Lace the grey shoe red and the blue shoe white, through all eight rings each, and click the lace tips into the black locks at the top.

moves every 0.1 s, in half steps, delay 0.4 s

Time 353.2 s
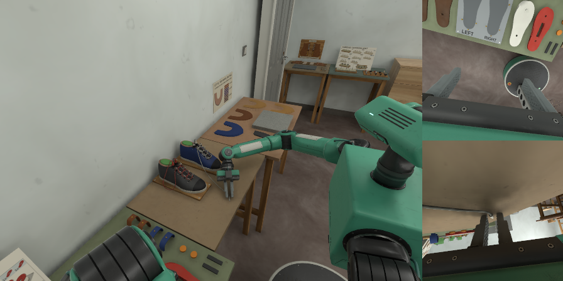C533 R525704433505562421600500507016e610667505 L481617278501600500540500592110e548597225

R502498501500500500485
hold
hold
R502500500
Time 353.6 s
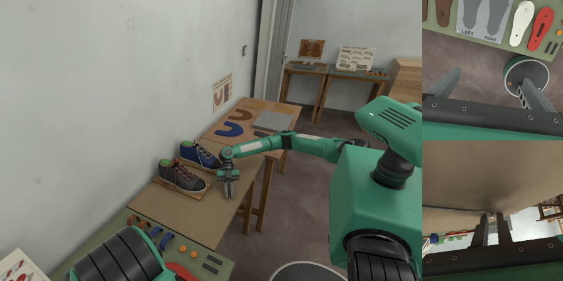C533 R525704433505562421600500507016e610667505 L481617278501600500540500592110e548597225

R502490500504500501500
R502472500515500502500
R502452500525498502500
R500436500534496504500
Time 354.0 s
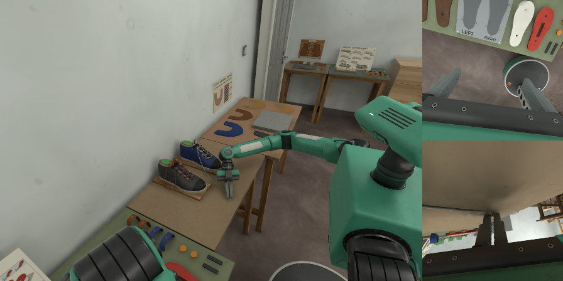C533 R525704433505562421600499507006e610667505 L481617278501600500540500592110e548597225

R492424508536490505500
R480418519537480507500
R467412531537470509500
R458408539538464511500
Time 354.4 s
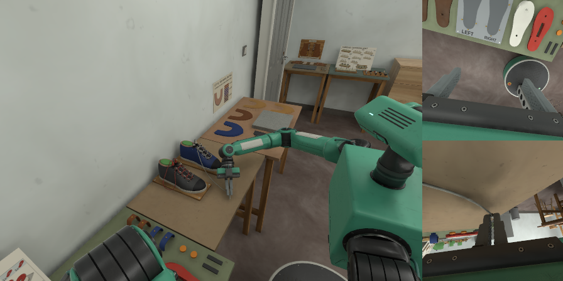C533 R525697433505572431600500507006e607659507 L481617278501600500540500592110e548597225

R452406547538460511500e432412468
R450412554538460513500
R443422562537464516500
R436436567533470518500
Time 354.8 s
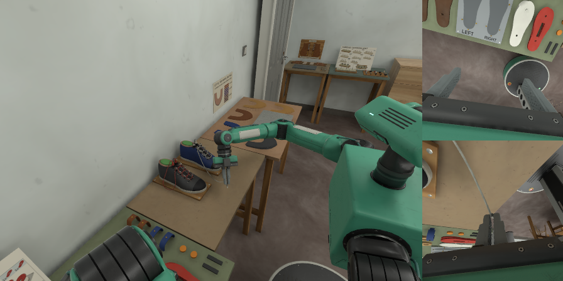C533 R519679438510588454597502524006e594643503 L481617278501600500540500592110e548597225

R432450575533474523500
R431458579533474525500
R431470579533474527500e490462486
R430482582532474529500
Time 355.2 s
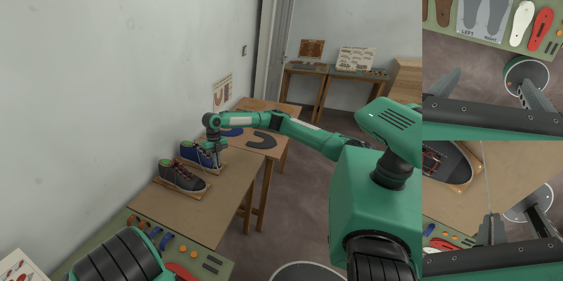C533 R507661450509598483586501551006e583627496 L481617278501600500540500592110e548597225

R430494583533474531500
R435508584531474533500
R449518585527474532500
R468524584522476530500e535522532
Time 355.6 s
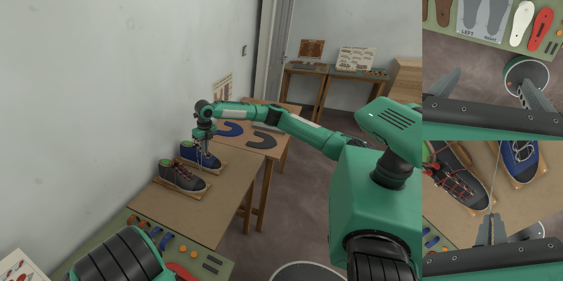C533 R491653467493599507574501567006e581619493 L481617278501600500540500592110e548597225

R487526580519480526500e542524537
R502528574516484523500e553530540
R509528568512486522500e553528538
R512528565511486520500
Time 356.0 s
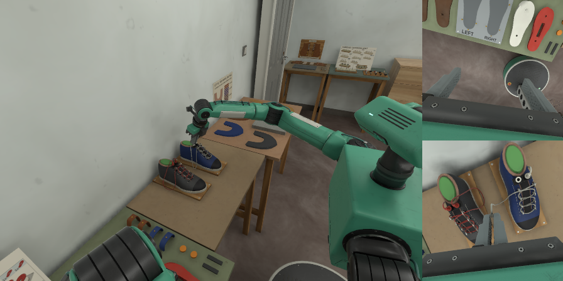C533 R478654484468592523560500580006e585621497 L481617278501600500540500592110e548597225

R512530549508490515500
R506532525504494507500
R502524510
R502510501
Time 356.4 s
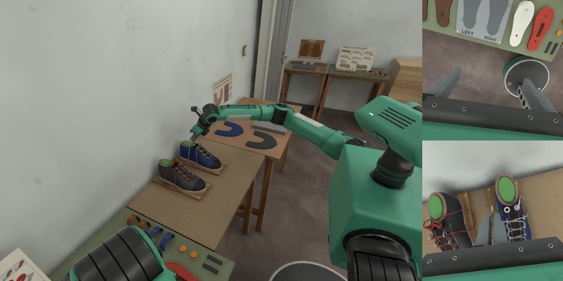C533 R478660500450582528549500587006e597627506 L481617278501600500540500592110e548597225

hold
hold
hold
hold
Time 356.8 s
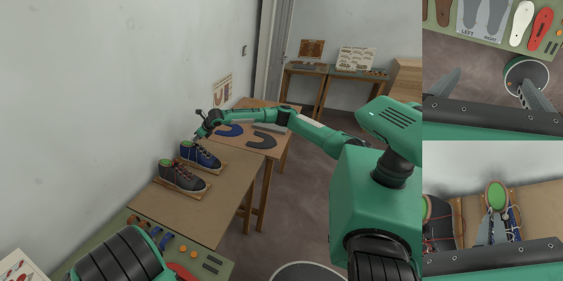C533 R479666505445579528546500589006e600630508 L481617278501600500540500592110e548597225

R502504501
R502510501500498500500
R502512501
R502512501
R502510501
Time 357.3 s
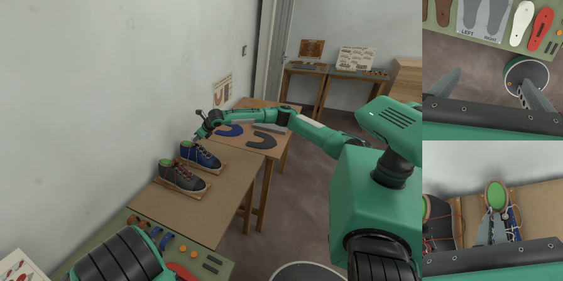C533 R479667505445579528546500589006e600630508 L481617278501600500540500592110e548597225

R502508501
R502508500
R502510500
hold
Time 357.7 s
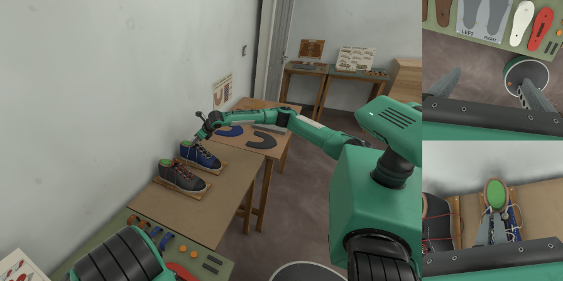C533 R479670505445579528545500589006e600631508 L481617278501600500540500592110e548597225

hold
hold
R502508501
R502512501
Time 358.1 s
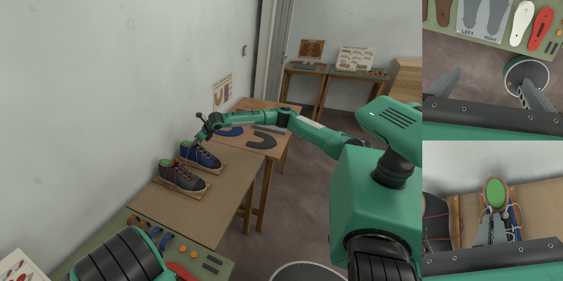C533 R479671505445579528545500589006e600632508 L481617278501600500540500592110e548597225

R502516501
R502520501
R502522501
R502526501
R502528501
R502526501
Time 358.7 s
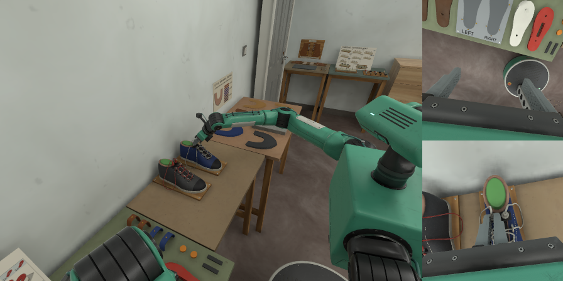C533 R479671505444578528545500589006e600633508 L481617278501600500540500592110e548597225

hold
hold
R503518503
R503512503
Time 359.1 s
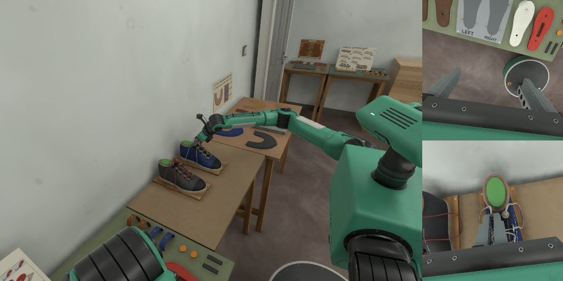C533 R479672505443577528545500589006e601634508 L481617278501600500540500592110e548597225

R503504503
R502498501
hold
R502496501
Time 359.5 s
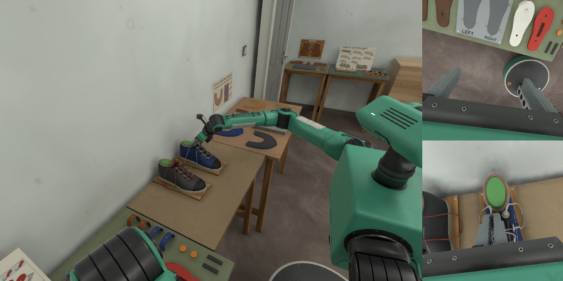C533 R479672505444578528545500589006e600634508 L481617278501600500540500592110e548597225

hold
hold
R502496501500500502510
hold
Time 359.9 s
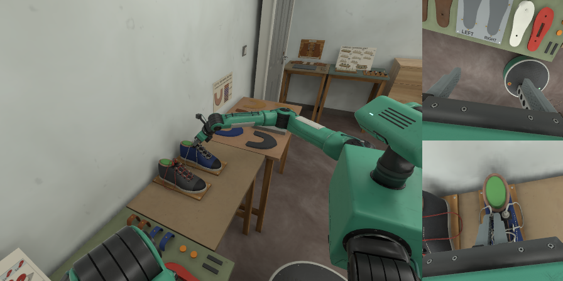C533 R479672505445579527545500589006e600633508 L481617278501600500540500592110e548597225

R502498501500500500500
hold
R507492496
R516478492
R522468490e510484508
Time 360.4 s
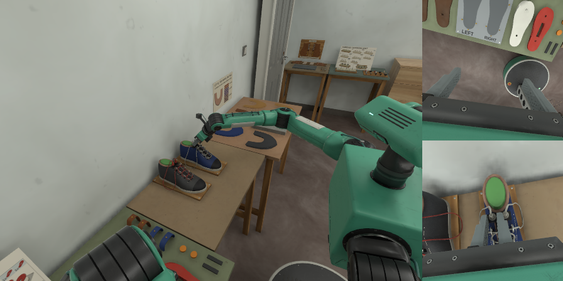C533 R479672505445579528545500589016e600633508 L481617278501600500540500592110e548597225

R525468492e512480505
R517476496
R510490498
hold
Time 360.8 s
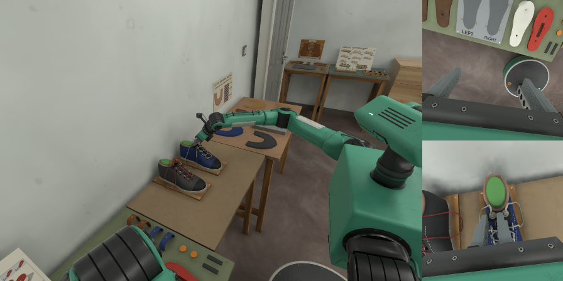C533 R481669504445579528545500589016e602631509 L481617278501600500540500592110e548597225

hold
hold
R518488491497500495540
R536478481493500489540
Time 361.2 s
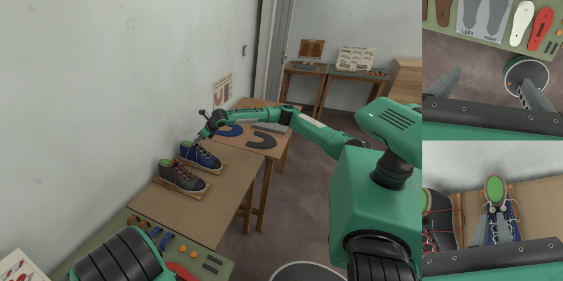C533 R483665503445579528545500589016e604629510 L481617278501600500540500592110e548597225

R557466471492500484540
R572460466490500478537
R581452459487500474500
R586450456485500473500e516468504
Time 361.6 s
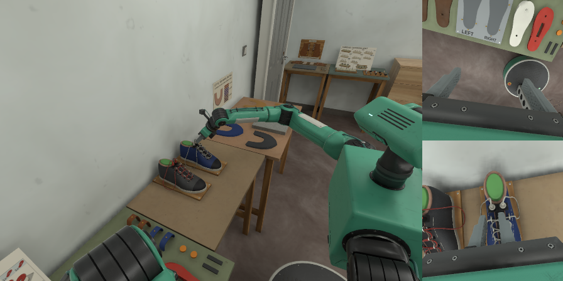C533 R487663501448582526545501589043e605628510 L481617278501600500540500592110e548597225

R588450457485500473500e517462504
R586450458485500473500
R582454459487500472500
R575458463487502474500
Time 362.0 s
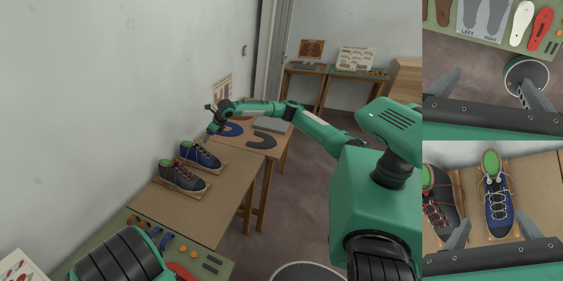C533 R503654492463591518545500589080e609622512 L481617278501600500540500592110e548597225

R559466471489502480500
R540476480493500487500
R522488490496500493500
hold
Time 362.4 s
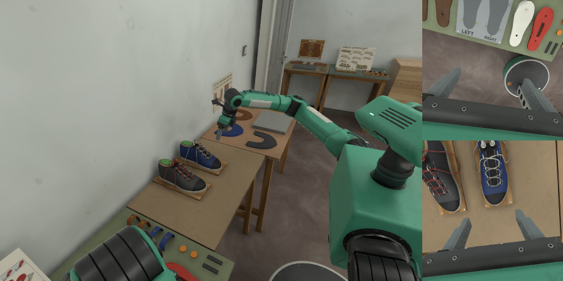C533 R520644484481598509546500589080e612617512 L481617278501600500540500592110e548597225

hold
hold
hold
hold
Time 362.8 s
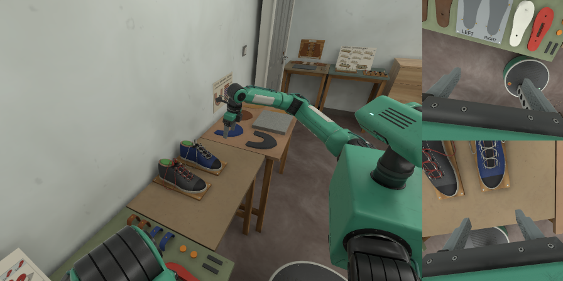C533 R525641481487599506546500589080e613616512 L481617278501600500540500592110e548597225

hold
hold
hold
hold
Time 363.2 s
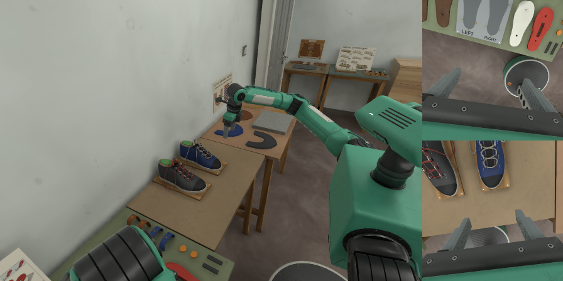C533 R525641481488599506546500589080e613616512 L481617278501600500540500592110e548597225

hold
hold
hold
hold
